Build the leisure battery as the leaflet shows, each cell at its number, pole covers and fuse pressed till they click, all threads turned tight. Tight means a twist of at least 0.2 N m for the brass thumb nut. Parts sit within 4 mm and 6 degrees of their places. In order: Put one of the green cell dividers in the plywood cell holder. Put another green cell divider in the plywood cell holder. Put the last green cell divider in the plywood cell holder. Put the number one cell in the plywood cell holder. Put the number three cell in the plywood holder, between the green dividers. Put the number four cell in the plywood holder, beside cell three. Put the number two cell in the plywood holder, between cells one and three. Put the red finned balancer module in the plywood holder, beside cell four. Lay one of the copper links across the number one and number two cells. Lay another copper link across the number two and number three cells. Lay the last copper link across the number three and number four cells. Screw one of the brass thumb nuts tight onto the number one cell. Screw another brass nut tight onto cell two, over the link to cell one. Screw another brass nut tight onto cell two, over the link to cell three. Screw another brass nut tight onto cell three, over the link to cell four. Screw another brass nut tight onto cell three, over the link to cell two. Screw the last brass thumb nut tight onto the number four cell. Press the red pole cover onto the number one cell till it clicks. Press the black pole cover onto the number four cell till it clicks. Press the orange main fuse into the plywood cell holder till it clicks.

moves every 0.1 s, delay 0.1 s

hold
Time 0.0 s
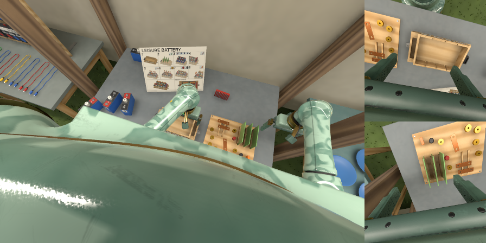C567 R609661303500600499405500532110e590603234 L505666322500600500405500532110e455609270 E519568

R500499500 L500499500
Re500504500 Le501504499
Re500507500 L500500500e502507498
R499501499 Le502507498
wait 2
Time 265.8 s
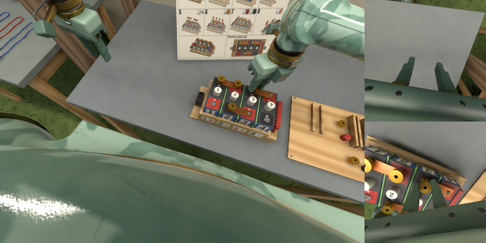C567 R560598322500600500598500517023e613539272 L438583340500600500410500544043e378533300 E519568

R499501500500557500500
R499501500500557500500
R499501500500557500500
R499501500500557500500
R499501500500557500500
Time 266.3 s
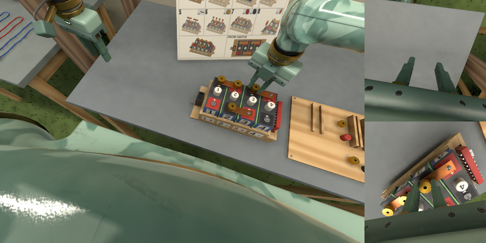C567 R560598322500600500564500423023e613532273 L438583340500600500410500544043e378533300 E519568

R499501500500558500500
R499501500500557500500
R499501500500557500500
R499501500500557500500
R499501500500557500500
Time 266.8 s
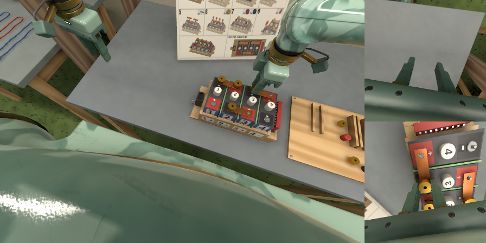C567 R560598322500600500464500407023e611525274 L438583340500600500410500544043e378533300 E519568

R499501500500557500500
R499502500500558500500e492482503
R499502499500557500500
R499502499500557500500
R499502499500557500500
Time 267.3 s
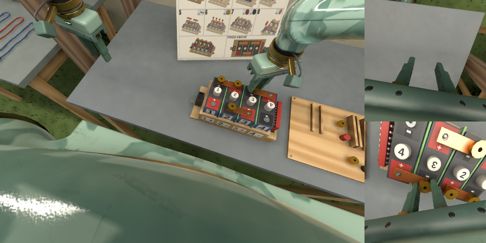C567 R560599322500600501401500486023e608516275 L438584340500600500410500544043e379533301 E519568

R499502499500557500500
R499502499500557500500
R499502499500557500500e493491502
R498502499500557500500
R498502499500557500500
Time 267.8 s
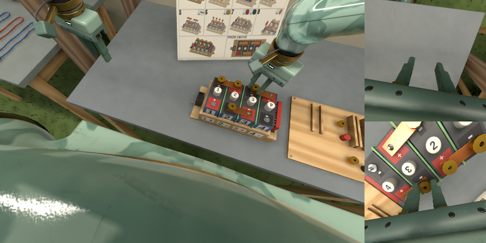C567 R561599322500600501440500580023e604508276 L438584340500600500410500544043e379533301 E519568

R498502499500555500500
R498502499500545500500
R498502499500532500500
R498502499500518500500
hold
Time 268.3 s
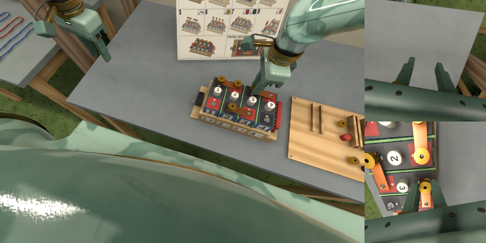C567 R560598322500600501523499597023e598501277 L438584340500600500410500544043e378533300 E519568

hold
R498502499500499501511
hold
hold
hold
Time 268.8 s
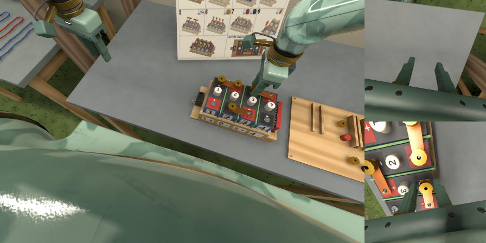C567 R560599322499600500529500596034e598501277 L438584340500600500410500544043e379533300 E519568

R500499500500497500500
R500499500500484500500
R500500500500468500500
R500500499500455500500
R501499499500448500500
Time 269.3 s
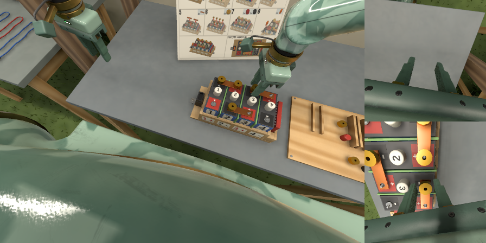C567 R560599322500600500505500600034e600503276 L438584340500600500410500544043e379533300 E519568

R500500499500445500500
R500500500500444500500
R500500500500444500500
R500500500500444500500
R500500499500444500500
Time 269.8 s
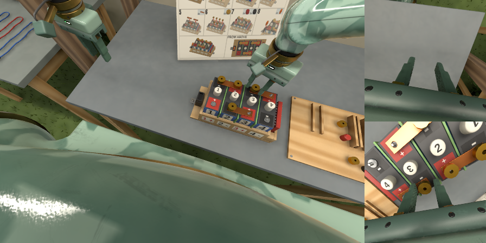C567 R560599322500600500418500557034e606513275 L438584340500600500410500544043e379533300 E519568

R500499499500444500500
R500499499500445500500
R500500500500444500500
R500500500500444500500
R500499500500444501500e504512498
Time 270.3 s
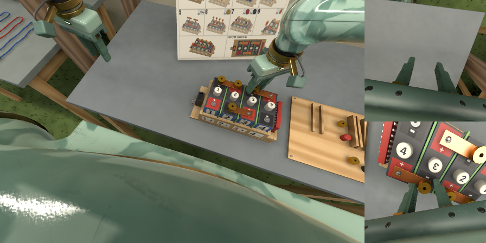C567 R560599322500600500409500458034e610522274 L438584340500600500410500544043e379533300 E519568

R500499499500444501500
R500500499501444500500
R500500500501444500500
R500499500500444500500
R500500500500444500500
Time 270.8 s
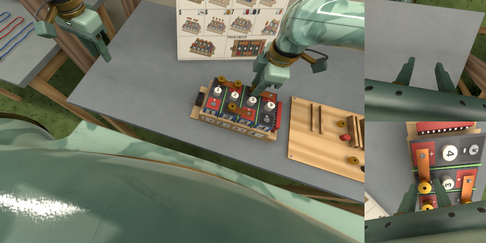C567 R560599322499600500490500400034e612529273 L438584340500600500410500544043e379533300 E519568

R500500499501444500500
R500499499501444500500
R500499500500444499500
R500500500500444499500
R500500500500444500500
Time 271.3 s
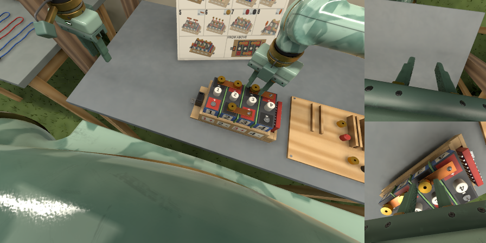C567 R560599322500600500581500441034e613537273 L438584340500600500410500544043e378533300 E519568

R501499499500444500500
R501499499500446500500
R500500500500455500500
R500500500500467500466
R500500500501483500500
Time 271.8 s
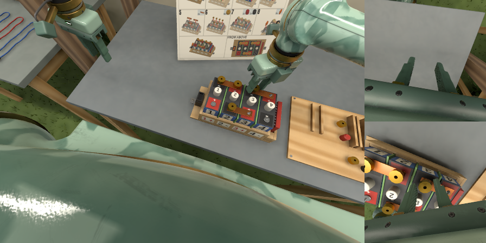C567 R561599322500600500594500534034e613544272 L438584340500600500410500544043e379533300 E519568

hold
R500500499500499501500
R500500499500503500500
R500500499500517500500
R500500499500533500500
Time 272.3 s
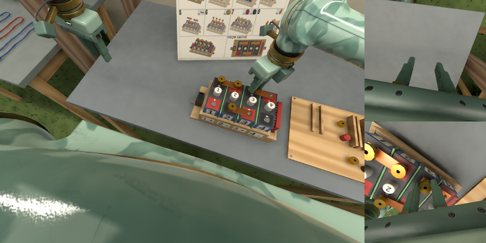C567 R561599322500600500589500547023e613545271 L438584340500600500410500544043e379533300 E519568

R500500499500547500500
R500500499500555500500
R500500499500558500500
R500500499500558501500
R500500499500558501500
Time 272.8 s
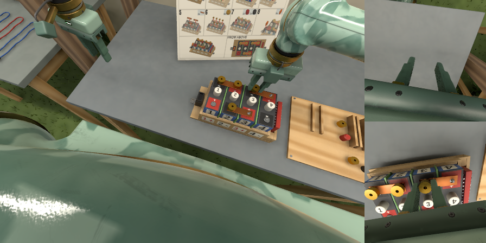C567 R561599322500600500593500464023e613539272 L438584340500600500410500544043e379533300 E519568

R500500499500558500500
R500500499500558500500
R499500499500559500500
R499500499500559500500
R499500499500558500500e497483502
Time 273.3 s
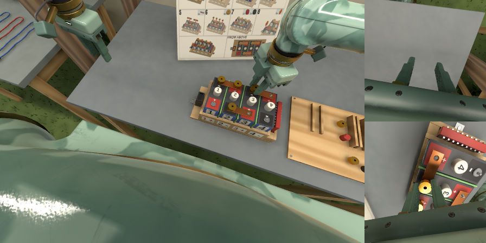C567 R561599322500600500511500401023e613531273 L438584340500600500410500544043e379533300 E519568

R500500499500558500500
R500500499500558500500
R500500499500559500500
R500500499500558500500
R499500500500558500500
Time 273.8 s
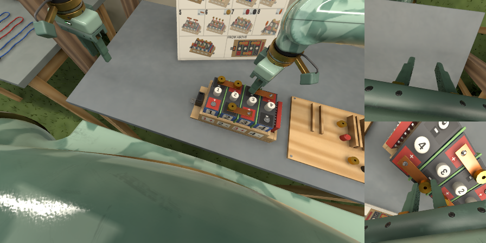C567 R561599322500600500418500443023e611523274 L438584340500600500410500544043e379533300 E519568

R499500500500559500500
R499500499500559500500e491481503
R500500499500559500500
R500500499500558500500
R500500499500558500500
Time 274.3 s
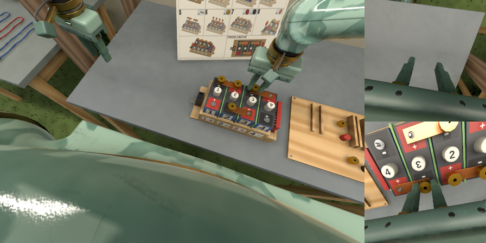C567 R560599322500600500411500546023e607514275 L438584340500600500410500544043e379533300 E519568

R500500499500559500500
R500500499500557500500
R500500499500547500500
R500500499500533500500
R500500499500518500500
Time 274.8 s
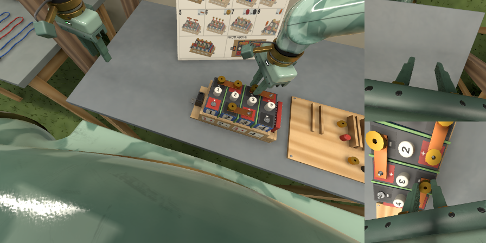C567 R560599322500600500492500600023e602505276 L438584340500600500410500544043e379533300 E519568

hold
hold
R500500499500500500511
hold
hold
hold
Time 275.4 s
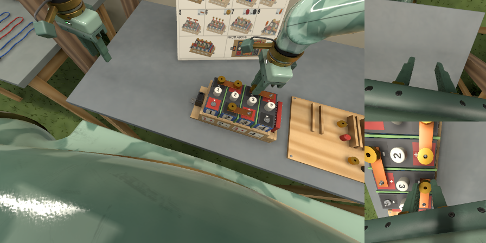C567 R560599322500600500508500600023e600504276 L438584340500600500410500544043e379533300 E519568

hold
hold
R500500500500497500500
R500500500500484500500
R500499500500468500500
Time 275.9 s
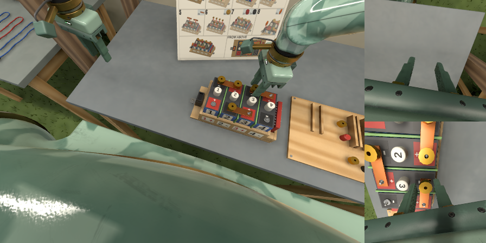C567 R560599322500600500504500600034e600504276 L438584340500600500410500544043e379533300 E519568

R500499500500455500500
R500499500500448500500
R500500500500445500500
R500500500500444500500
R500500499500443500500
